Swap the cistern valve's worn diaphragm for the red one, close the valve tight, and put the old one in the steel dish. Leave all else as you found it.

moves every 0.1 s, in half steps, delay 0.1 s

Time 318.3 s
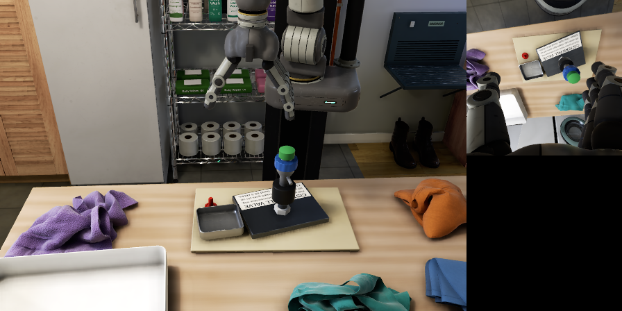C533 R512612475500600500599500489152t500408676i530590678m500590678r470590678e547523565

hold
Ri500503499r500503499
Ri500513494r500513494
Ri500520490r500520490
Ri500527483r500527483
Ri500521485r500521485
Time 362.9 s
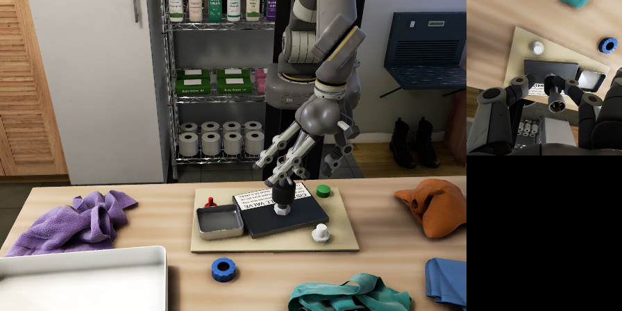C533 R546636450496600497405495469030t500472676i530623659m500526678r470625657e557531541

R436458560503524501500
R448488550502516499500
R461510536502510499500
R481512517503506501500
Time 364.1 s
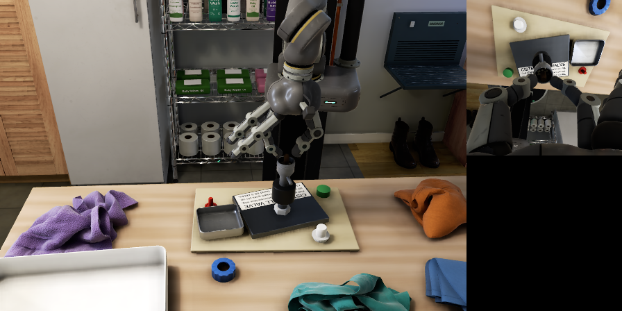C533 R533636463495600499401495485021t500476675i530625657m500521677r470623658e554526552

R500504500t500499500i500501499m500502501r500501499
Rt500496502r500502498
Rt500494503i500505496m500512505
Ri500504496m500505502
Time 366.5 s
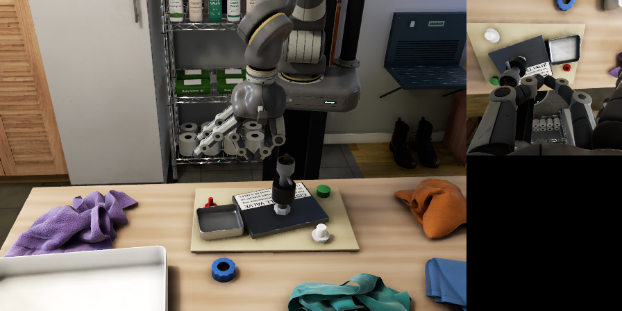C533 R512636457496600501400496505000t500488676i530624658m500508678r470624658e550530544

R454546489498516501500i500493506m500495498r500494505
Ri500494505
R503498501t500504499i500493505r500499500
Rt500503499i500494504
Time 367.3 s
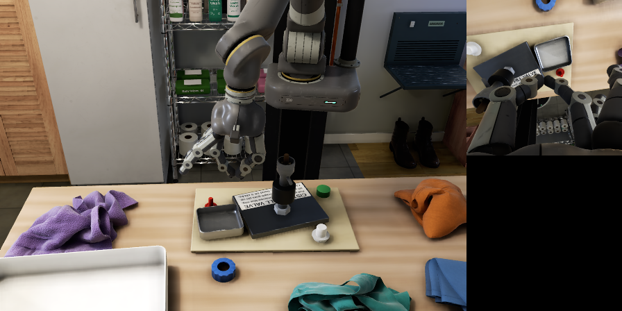C533 R504644455495600501401495514000t500488676i530611667m500508678r470611668e546535537

R515456505t500496499i500508495m500505500r500509493
R542444513500502500500t500491499i500512491m500510500r500509493
R574452521t500491500i500510491m500511500r500509492
R595468525500502500500r500505495
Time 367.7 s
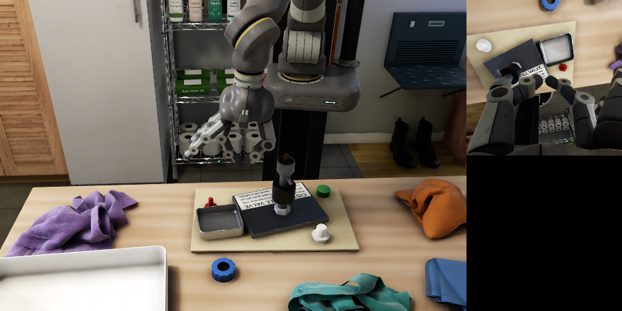C533 R508636457495600500401495515004t500485675i530619662m500512678r470619662e548532541

R600480527500502500500i500503497m500503500r500503497
R586500522502502499500
R561522515502502499500t500501500m500499500r500501499
R534532507t500501500
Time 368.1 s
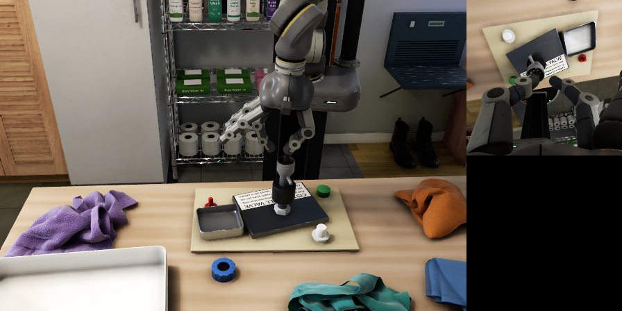C533 R530632463495600500401495516017t500479676i530625656m500519678r470624657e555527551

R512528503
R501516502
hold
hold
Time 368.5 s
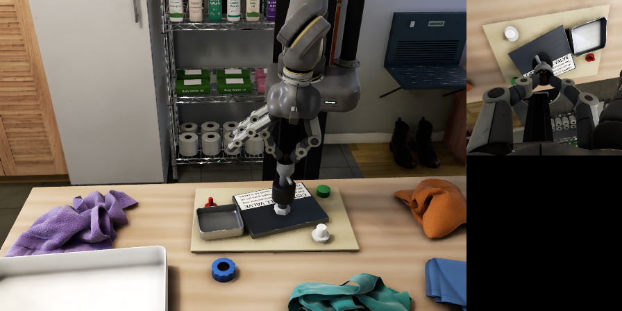C533 R533637463495600501402495517015t500480676i530625657m500518678r470624657e556527550

R500500500t500501500m500499500
Rt500505500m500496500
R500502500
Rt500499500m500496500
Rt500502499m500498499
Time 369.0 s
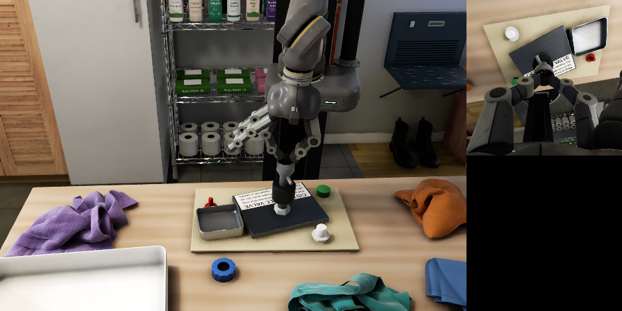C533 R533637463496600500401496517011t500482676i530625657m500516678r470624657e556527550

Rt500513495i500497503m500481492r500496504
Rt500524489i500494505m500467482r500493506
Rt500530484i500493506m500460475r500493506
Ri500492506m500463477r500492506
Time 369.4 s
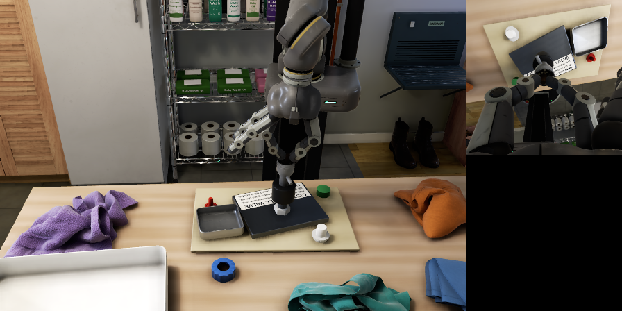C533 R533638463496600501401496517006t500482676i530621660m500511676r470620661e556527550

Rt500530484i500492506m500463477r500492506
R496498500i500492506m500463478r500492506
R496494500i500492505r500492505
R496488500i500492505r500492505
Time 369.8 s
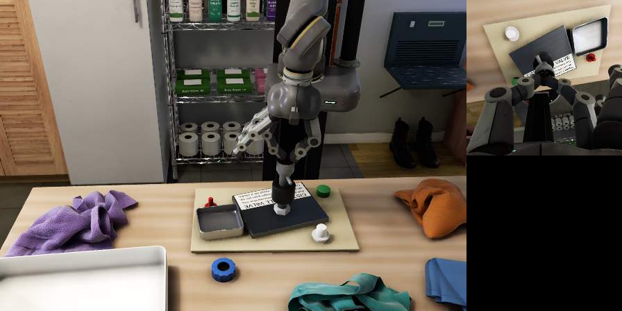C533 R533638463496600501401496517005t500483675i530611667m500511676r470611668e556527550

R496480500i500492505r500492505
R496472502i500492505r500492505
R500470500t500529485i500492504m500462477r500494503
R502468499i500493503m500461475r500497501
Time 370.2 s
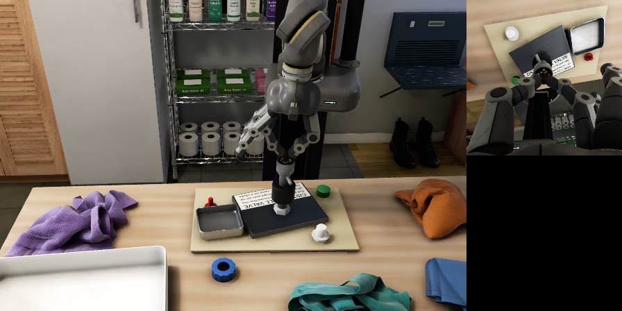C533 R532634463495600501402495517005t500484675i530602673m500512677r470601674e556527551

R502476499
R500494500t500527486i500497502r500497501
hold
Rr500496502
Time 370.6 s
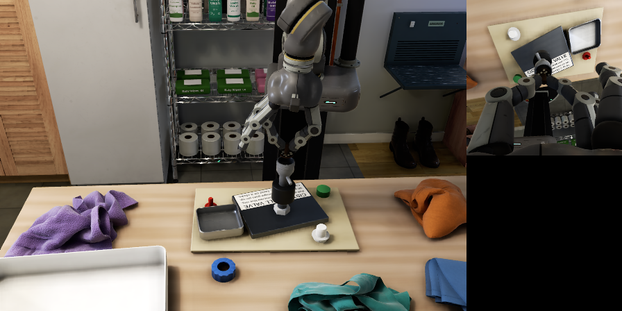C533 R533631463495600501402495517005t500484675i530596676m500512677r470597675e556526553

hold
R486492497
R466480491500502500500
R439494485500506500500
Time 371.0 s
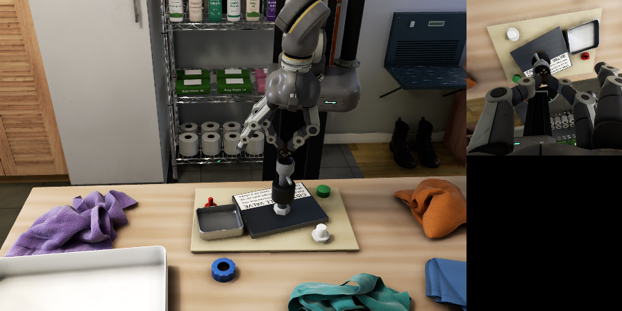C533 R531629463495600501402495517005t500484675i530595677m500512677r470594677e556526553

R417522479500506500500
R409546475500508500500
R412558477500508500500
R420566480500508500500
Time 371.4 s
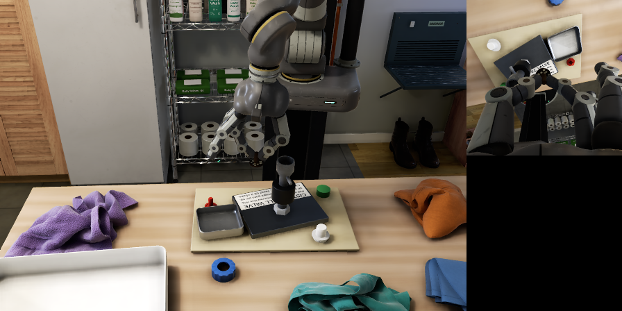C533 R513635458496600501403495522005t500484675i530595677m500512677r470594677e551530544

R429574480498508501500
R438582483498508501500
R449588487498508501500
R464582491498508501500
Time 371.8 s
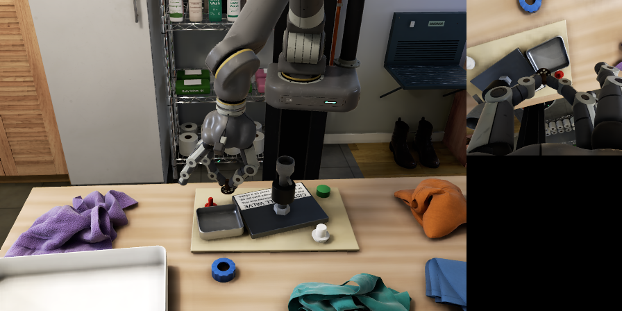C533 R498652454496600502404496528005t500484675i530595677m500512677r470594677e544538532

R482568494
R495540498
R500514500
R500502500
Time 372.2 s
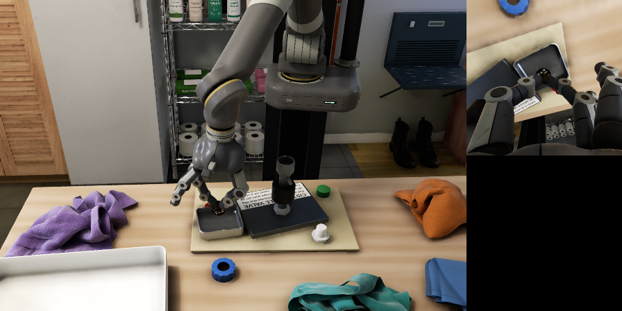C533 R494664453496600502405496530005t500484675i530595677m500512677r470594677e541545525

hold
hold
R500512500
R500528500
R500538500
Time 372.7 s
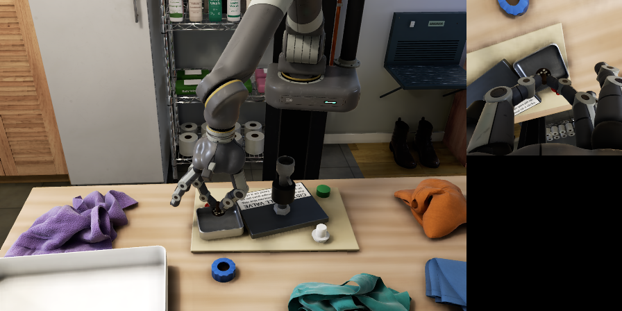C533 R494665453496600501405496530005t500484675i530595677m500512677r470594677e541545524

R500536500
R501528502
R501520502
R500510500
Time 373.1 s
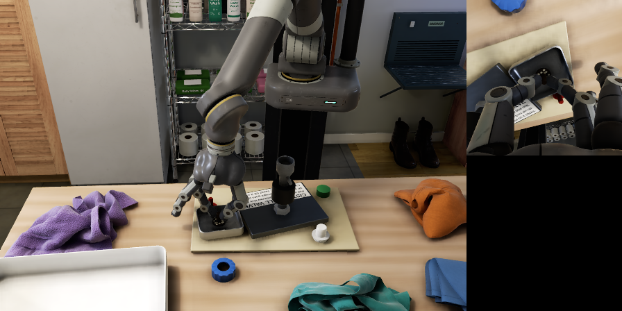C533 R494673453496600502405496530005t500484675i530595677m500512677r470594677e540548521

hold
hold
R500500500t500518492m500472486
R500498500t500504498m500493497
Rt500499500m500501500
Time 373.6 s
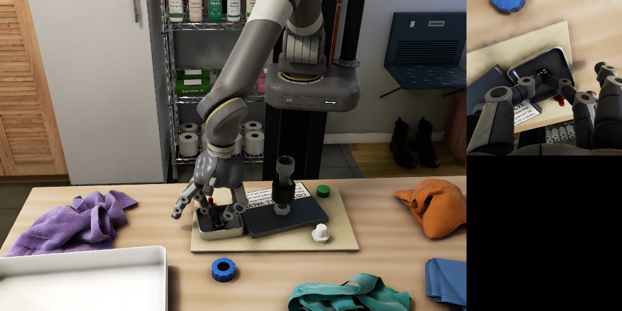C533 R494674453496600501405496530005t500484675i530595677m500513677r470594677e540549521

Rt500498500m500502500
Rt500497500m500502500
Rt500497500m500502500
Rt500497500m500502500
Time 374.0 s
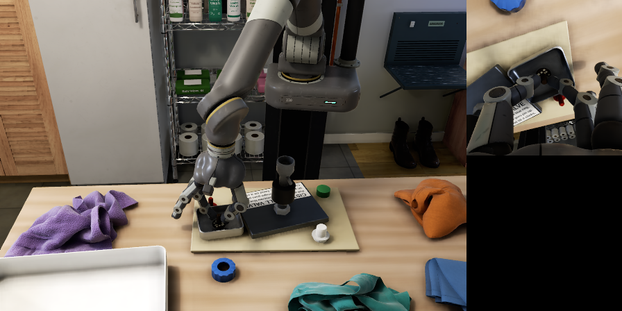C533 R494674453496600501405496530011t500482675i530595677m500516678r470594677e540549521

Ri500507496m500503500r500507497
R499492503i500517491m500503500r500517491
R497468508500496500500t500499500i500517490r500522486
R494454522500482500500t500499500i500515490m500502500r500519487
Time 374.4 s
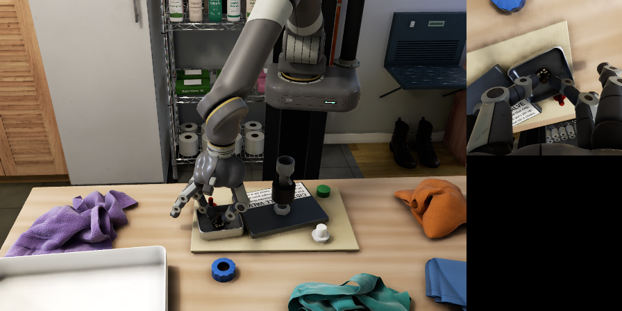C533 R494674453496600501405496530016t500479675i530602673m500518678r470602673e540548521

R485466552500454500500i500508494r500513490
R479488574500434500500i500509493r500508493
R480502571500440500500r500505496
R487508551500458500500i500505496r500503497
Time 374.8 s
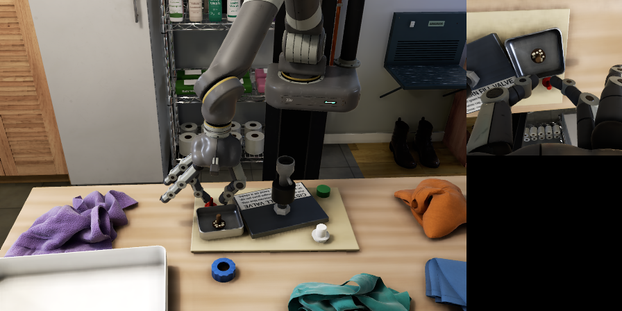C533 R491667463495600500400495500019t500478675i530616665m500520678r470621660e538540531

R493506525502480499500i500505496
Ri500505496
R500500500i500505495
Rr500503497
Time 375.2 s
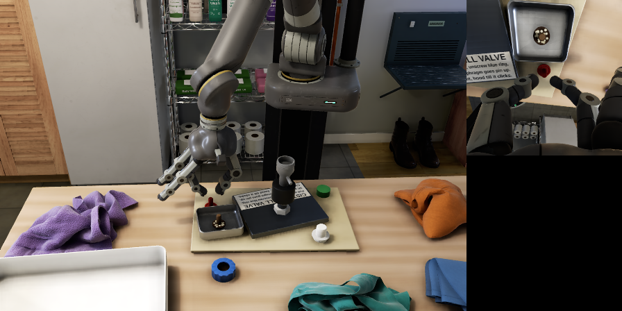C533 R489668470496600499402495480019t500478675i530621661m500520678r470620661e535538536

R500504500i500504496r500503497
R496516502i500503497r500506495
R494528502i500503497
R494530502r500505496
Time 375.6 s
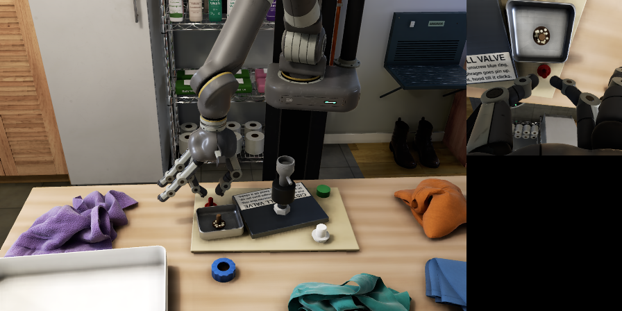C533 R489669470496600499402496481019t500478675i530620661m500520678r470619662e535538535

R499526503i500503497r500503497
Ri500503497
Ri500506494
R500500500
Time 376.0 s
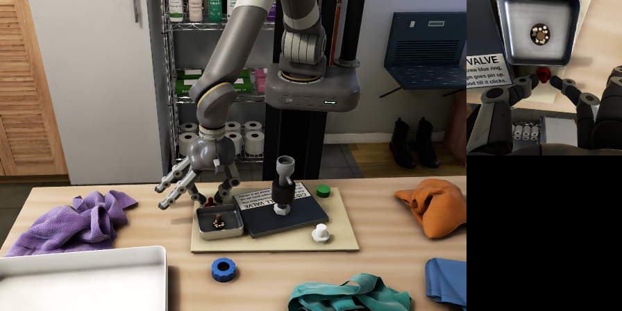C533 R488675471496600499402496481019t500478675i530618663m500520678r470624658e533540532

hold
Rt500504500m500496500
hold
R500498500
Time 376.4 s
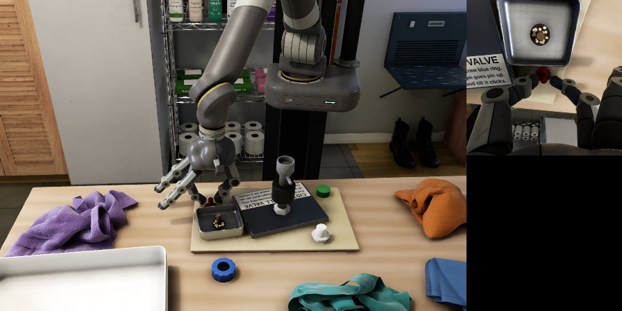C533 R488675471496600499402496481018t500479675i530619662m500520678r470625657e533541532

Rt500504500m500496500
Rt500504500m500496500
Rm500496500
Rt500506498i500505496m500490496r500498502
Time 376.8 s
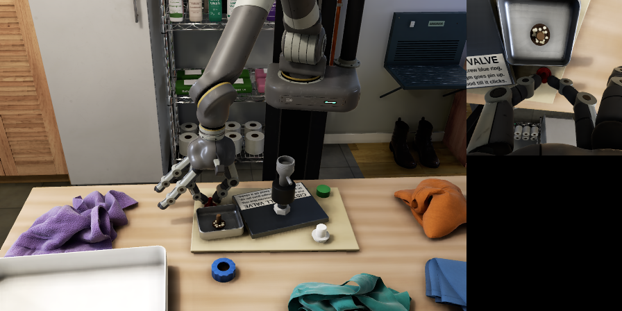C533 R488675470496600499402496481009t500483676i530619662m500515678r470625657e533540532

Rt500516492i500502499m500474486r500493506
Rt500526486i500497502m500461476r500493506
Rt500527485i500492506m500460475r500492506
R500492500i500492506r500492506
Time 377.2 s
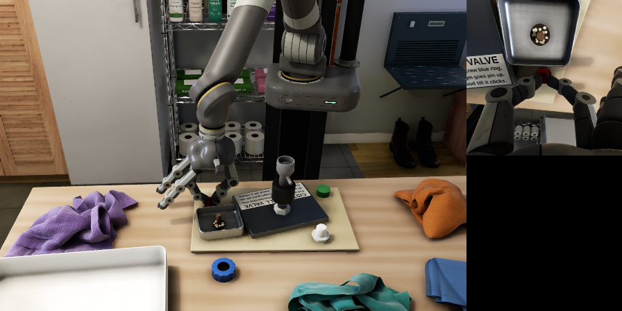C533 R488675470496600499402496481005t500485675i530618663m500513677r470619662e533540532

R500466500i500492506r500492506
R506436498498498501500t500526487i500492505r500492505
R518414497500494500500i500492505r500492505
R535406496500492500500i500493504r500492505
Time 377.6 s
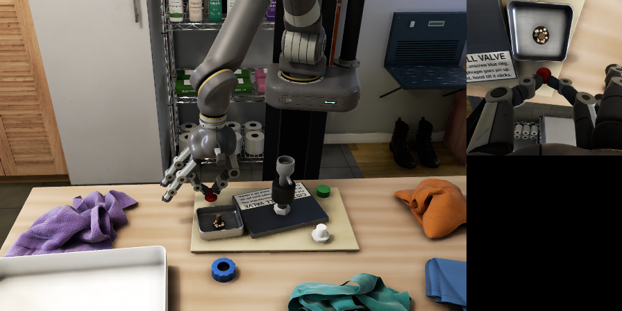C533 R489665470495600498402495480005t500485674i530608670m500513677r470609669e535537536

R551408492500490500500i500493504r500492505
R563414489503490501500r500492504
R571422487503490501500i500495502r500495502
R577428487502490499500r500497501
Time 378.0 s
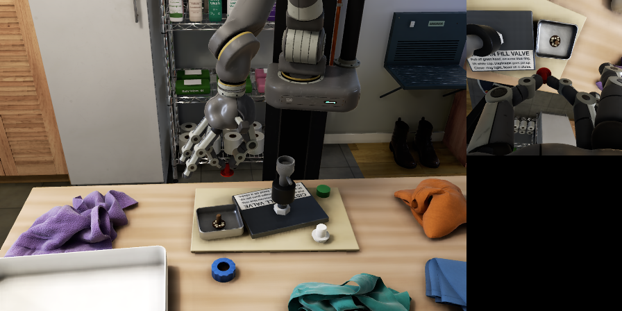C533 R501645468495600498404494473005t500485674i530600674m500513677r470599675e543530546

R583434486501488497500i500497501r500496501
R587442485502488499500i500496501
R593454484502490499500
R590470486500492500500
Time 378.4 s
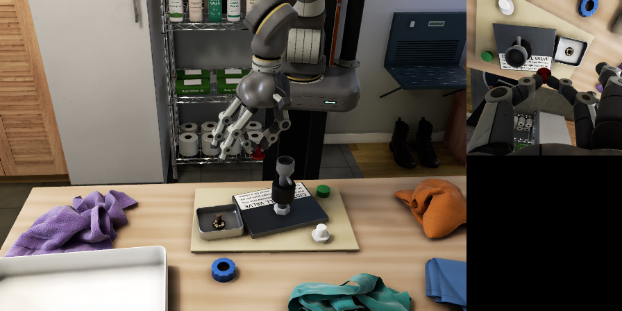C533 R519631465495600498407495465005t500485674i530595676m500513677r470594676e549526554

R567498489500494500500
R543516493
R520516496501498497500
hold
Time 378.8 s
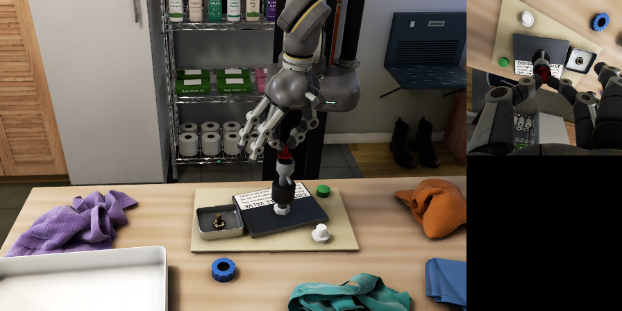C533 R532630463495600498408494461005t500485674i530594676m500513677r470594676e553525555

hold
hold
R498512501
R498524501
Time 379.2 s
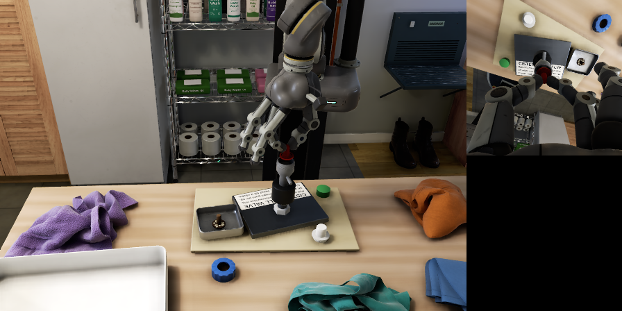C533 R533631463496600498408495461005t500485674i530594676m500513677r470594676e553525555

R500526500
R500520500
R501520502
R500526500
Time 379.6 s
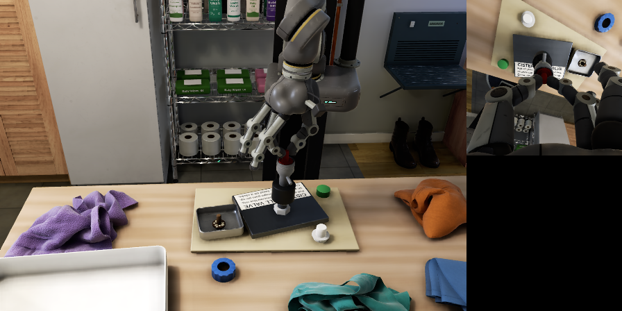C533 R533635463496600498408495461004t500485674i530594676m500513676r470594676e553526553

hold
hold
R500510500
R500508500
hold
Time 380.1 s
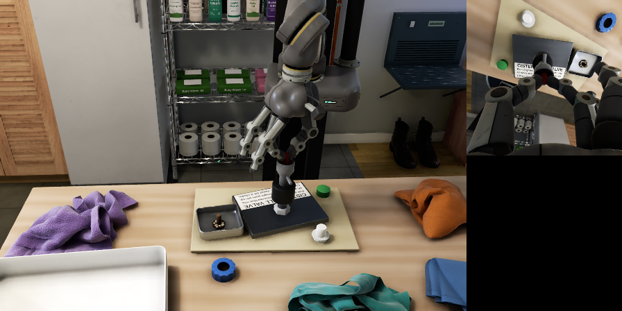C533 R533637463496600498408495461004t500486674i530594676m500513676r470594676e553526553

hold
R500512500
R500516500
R500520500
R500524500
hold
